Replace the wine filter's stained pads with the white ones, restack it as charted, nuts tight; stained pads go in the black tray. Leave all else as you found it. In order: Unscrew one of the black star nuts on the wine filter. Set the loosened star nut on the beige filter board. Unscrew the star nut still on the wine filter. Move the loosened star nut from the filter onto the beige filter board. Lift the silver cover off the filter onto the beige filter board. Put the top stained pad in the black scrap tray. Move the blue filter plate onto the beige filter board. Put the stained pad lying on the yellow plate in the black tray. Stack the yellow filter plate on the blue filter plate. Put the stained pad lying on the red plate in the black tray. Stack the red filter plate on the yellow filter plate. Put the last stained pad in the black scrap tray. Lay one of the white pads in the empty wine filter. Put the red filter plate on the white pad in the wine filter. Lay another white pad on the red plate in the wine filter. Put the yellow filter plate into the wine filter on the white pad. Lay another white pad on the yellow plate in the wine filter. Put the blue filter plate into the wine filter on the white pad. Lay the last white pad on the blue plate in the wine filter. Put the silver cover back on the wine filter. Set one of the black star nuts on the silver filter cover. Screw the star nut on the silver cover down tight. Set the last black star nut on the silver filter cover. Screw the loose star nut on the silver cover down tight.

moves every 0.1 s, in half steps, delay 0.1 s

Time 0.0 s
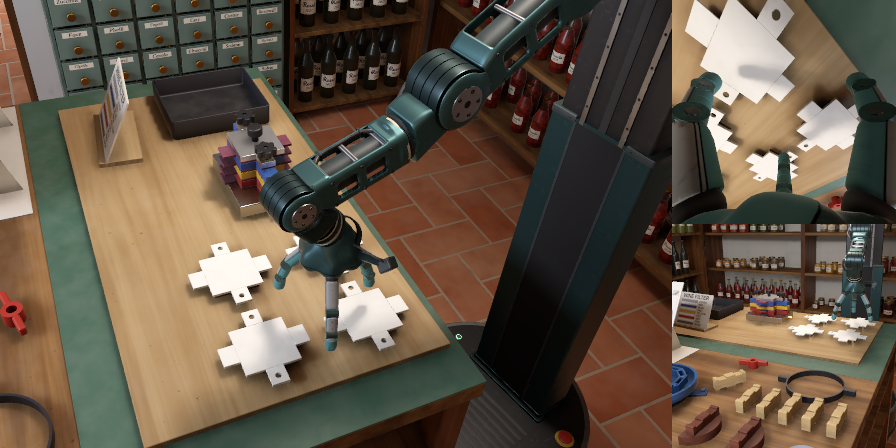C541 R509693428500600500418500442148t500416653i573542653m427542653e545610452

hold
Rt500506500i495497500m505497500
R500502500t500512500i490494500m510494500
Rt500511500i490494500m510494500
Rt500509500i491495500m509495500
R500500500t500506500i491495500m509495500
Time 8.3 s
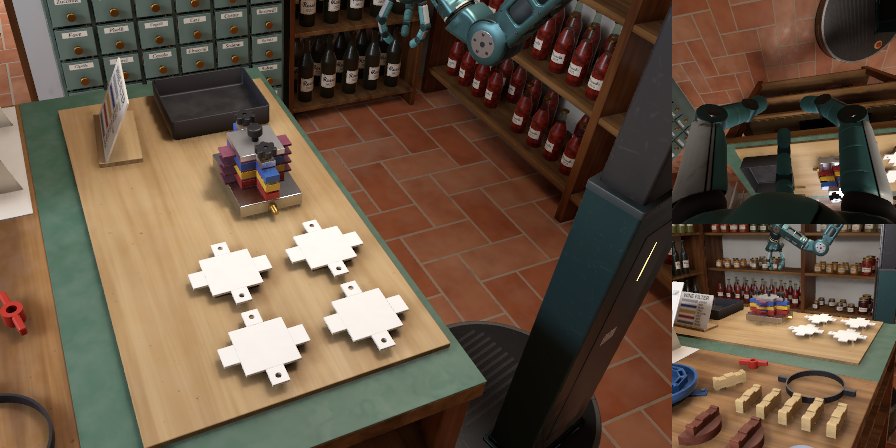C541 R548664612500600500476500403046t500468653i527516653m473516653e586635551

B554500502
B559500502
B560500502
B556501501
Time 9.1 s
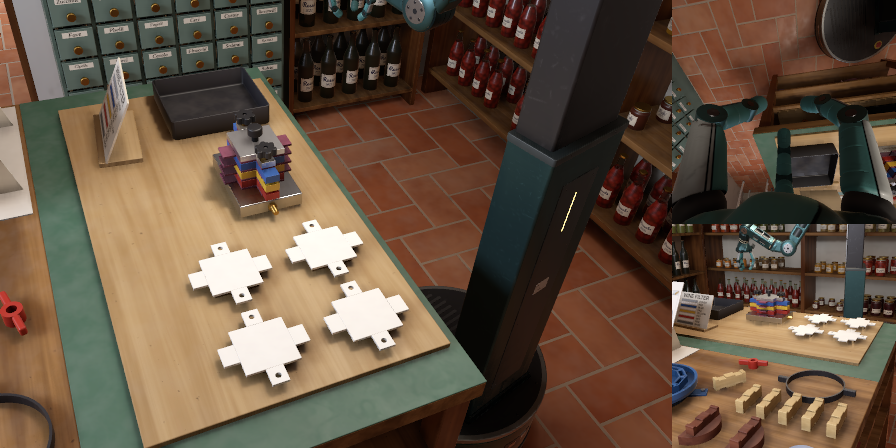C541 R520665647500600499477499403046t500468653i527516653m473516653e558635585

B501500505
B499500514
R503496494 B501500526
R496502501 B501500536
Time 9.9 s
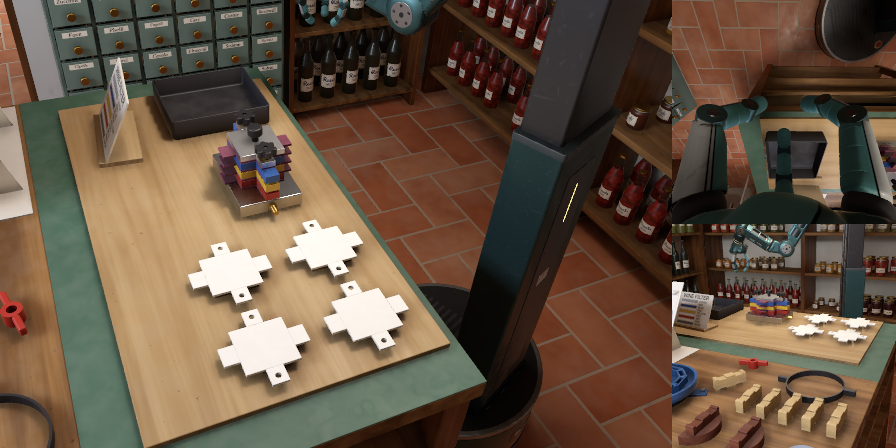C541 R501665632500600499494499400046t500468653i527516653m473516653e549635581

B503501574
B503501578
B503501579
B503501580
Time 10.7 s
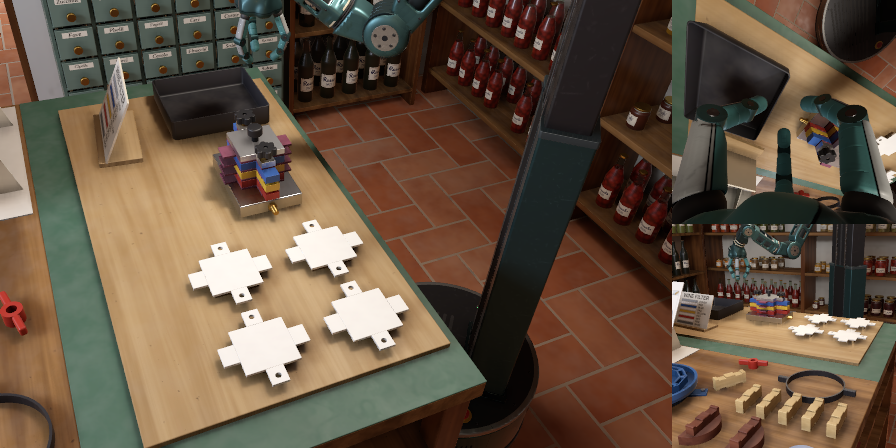C541 R468665579500600500540500408046t500468653i527516653m473516653e534635555

R500500503 B502501561
B502501553
B502500545
R501500501 B501500536
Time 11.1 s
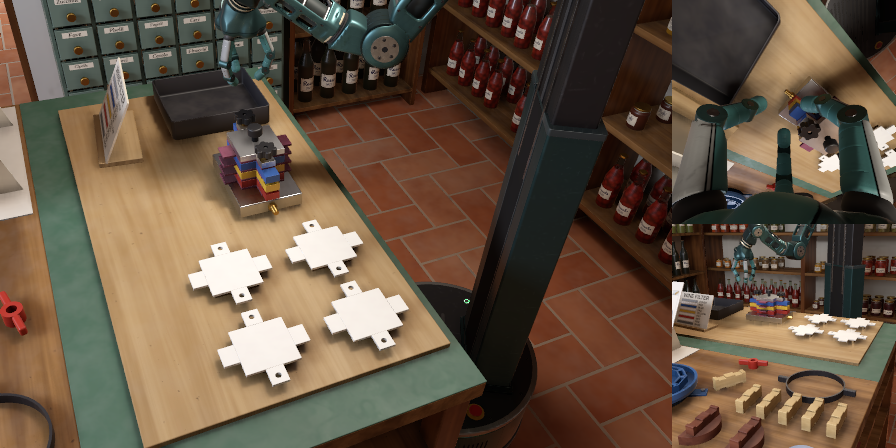C541 R462665556500600500555500417046t500468653i527516653m473516653e532635544

B501500525
B500500514
R501500504
hold
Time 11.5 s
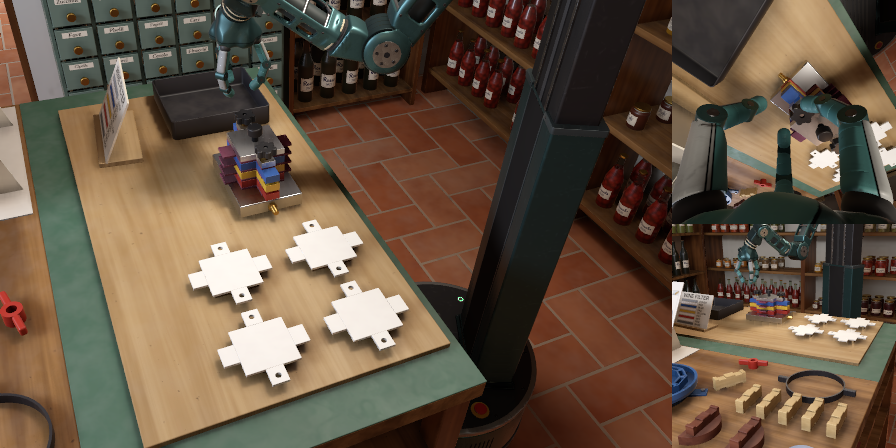C541 R461665547500600500561500420046t500468653i527516653m473516653e531635538

hold
hold
R499500499
hold
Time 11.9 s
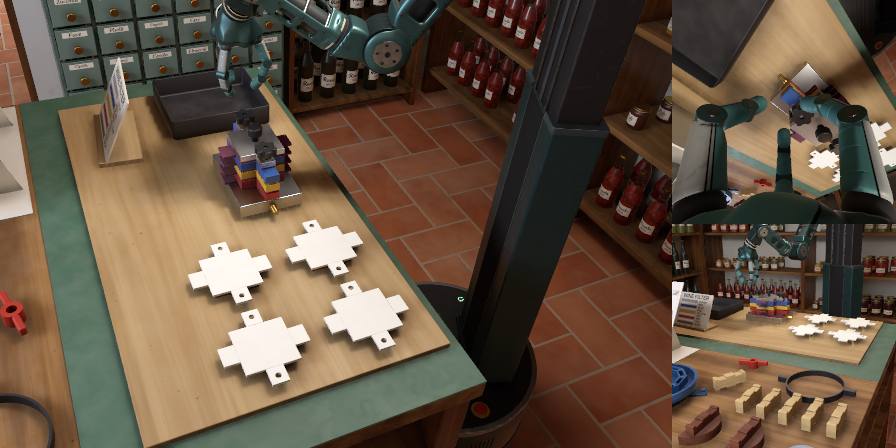C541 R462665548500600500561500420046t500468653i527516653m473516653e532635539

hold
hold
R509488483500492500500
R516476462500482500500
R525478442500474500500
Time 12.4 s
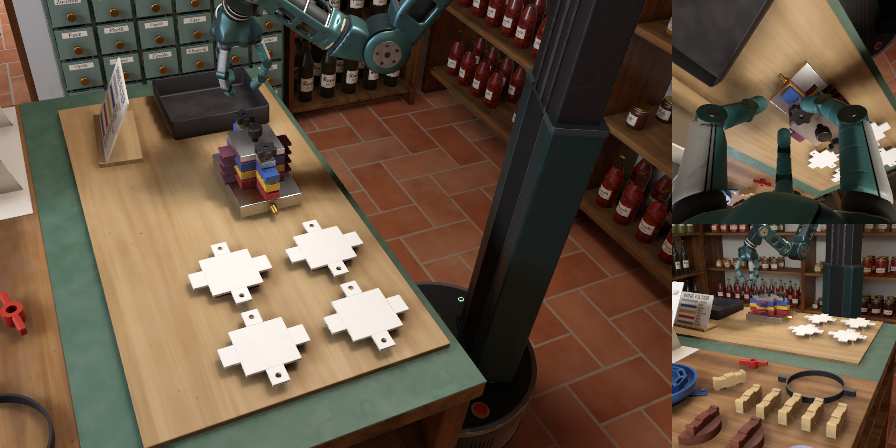C541 R462664547500600500562500422046t500468653i527516653m473516653e532635538

R529488430500470500500
R531494426500468500500
R531498428499466499500
R531502428499466499500
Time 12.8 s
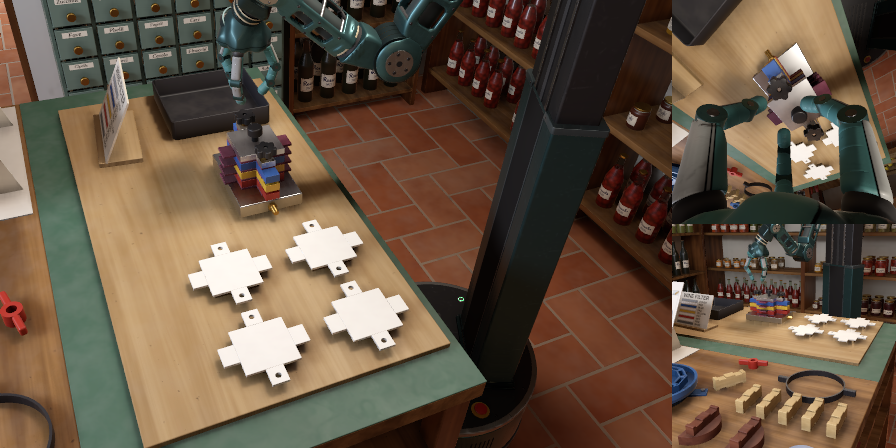C541 R468660533500600500577501437046t500468653i527516653m473516653e536638533

R531506428500466500500
R530508427500468500500
R529510430499468499500
R524512441499474499500
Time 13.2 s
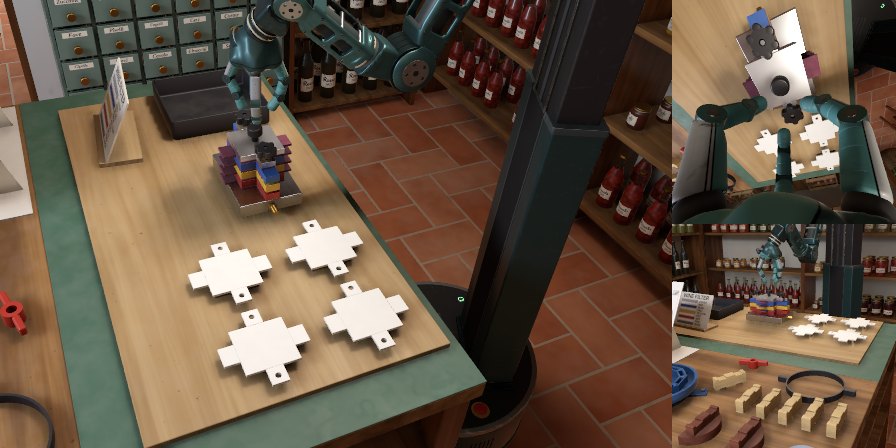C541 R474661517500600501591500458046t500468653i527516653m473516653e542640529

R518514458500480500500
R510512479
R503504494
R500500500497500500500
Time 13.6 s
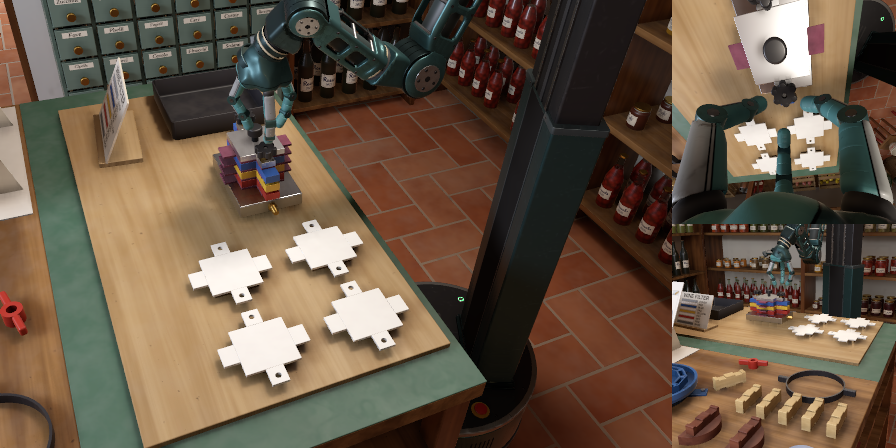C541 R478664508500600501596500472046t500468653i527516653m473516653e546641527

hold
hold
hold
hold
hold
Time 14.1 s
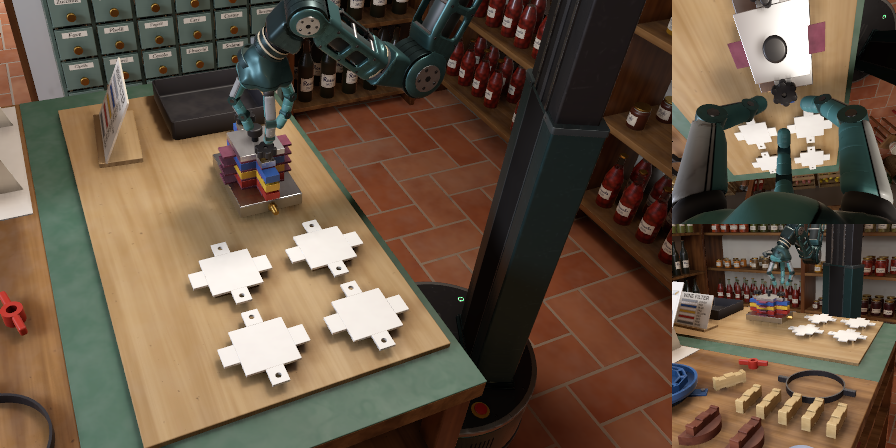C541 R478664507500600500596500472046t500468653i527516653m473516653e546641527

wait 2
R499516504
R498534507
R500540508
R500540508
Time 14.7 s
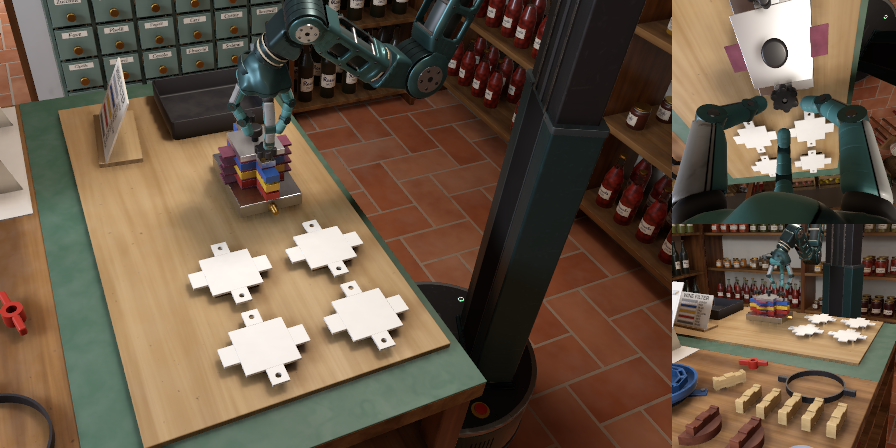C541 R478669508500600500596500472046t500468653i527516653m473516653e547642528

R500534506
R501528499
R506516483
R509506472
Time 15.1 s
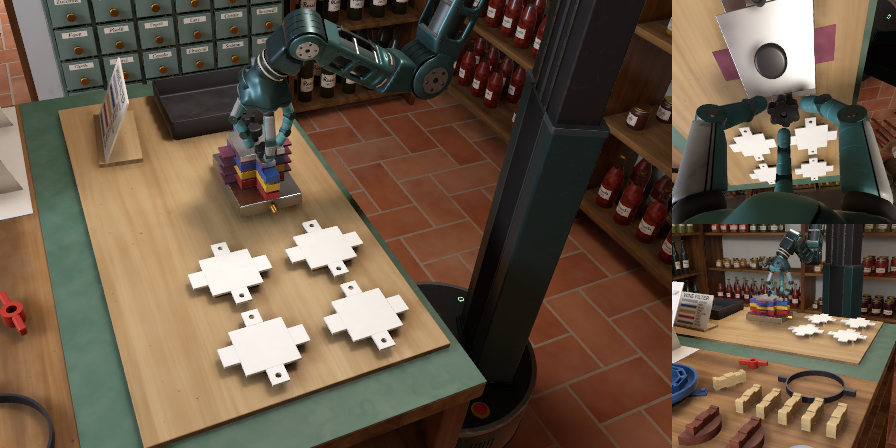C541 R478675509500600500596500472046t500468653i527516653m473516653e550643530

R490500487
R469498511
R463498522
R473498524
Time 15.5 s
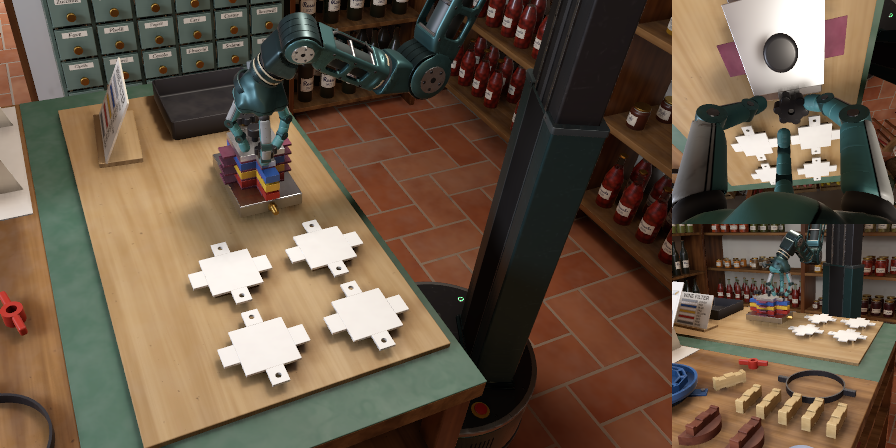C541 R476676507500600500596500472049t500468653i531518653m473516653e548642529

R502500526i495497499
R535500525
R545500521i498499499
R541500513
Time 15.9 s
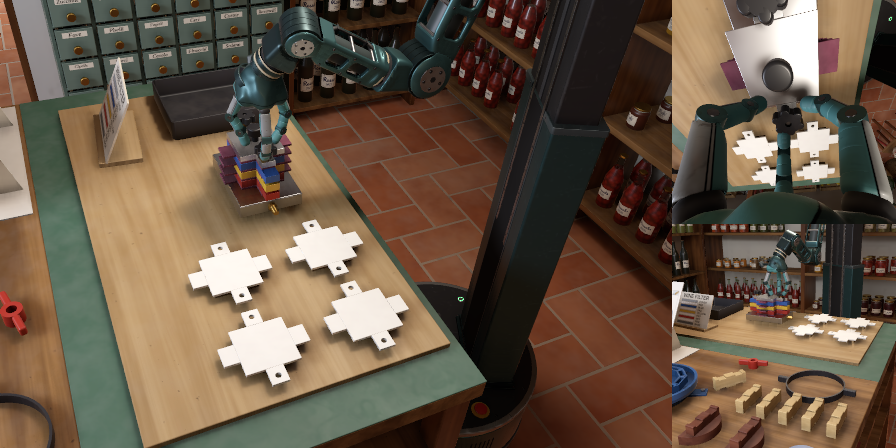C541 R477676512500600499596500472049t500468653i526515653m469518653e550643531

R523500486i501500500m505497499
R504500458
R494502450
R491502459t500503499m500500499
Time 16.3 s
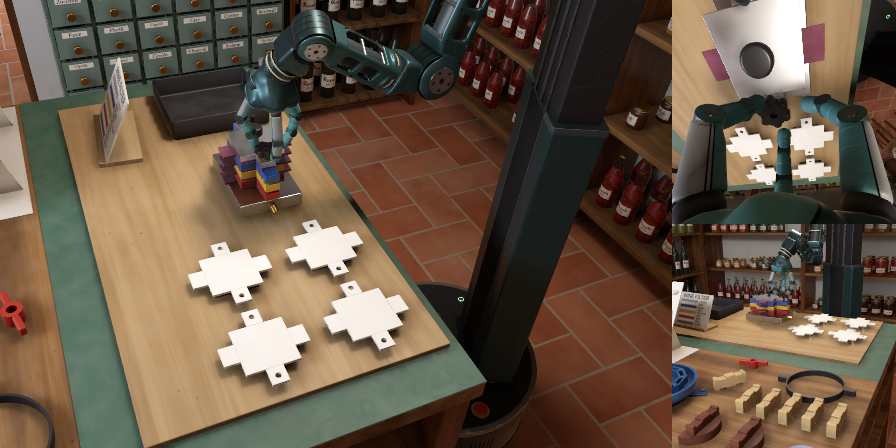C541 R481675508500600500596500472048t500465653i527515652m473515653e553644531

R478500488t500504499m499500500
R462498518t500504499
R460498530t500501500
R470498529
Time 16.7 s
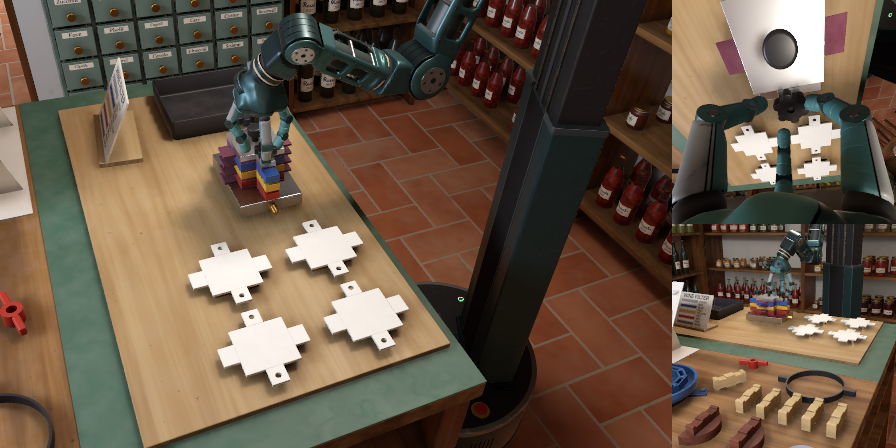C541 R476676507500600500596500472049t500469652i531518653m473516652e548642529

R502500526i495497499
R534500523
R546500519
R541500513i500500499
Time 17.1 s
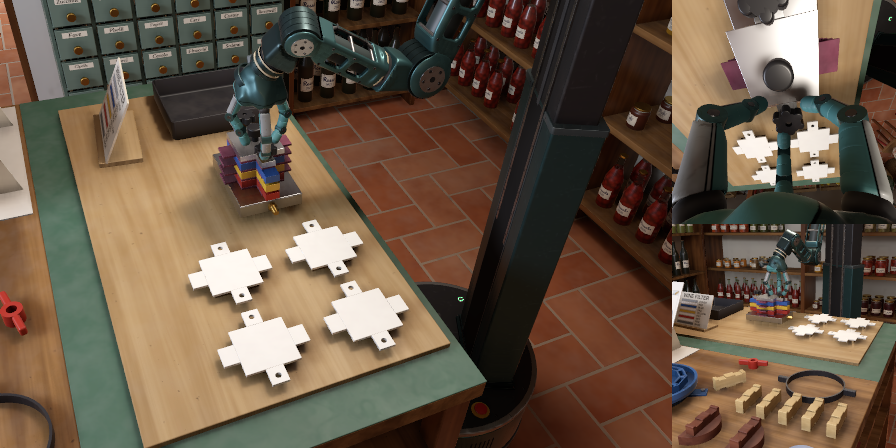C541 R477675512500600499596500472048t500469652i527515652m469518653e550643531

R523500486i501500500m505497499
R504500458
R492502452m502499499
R491502459
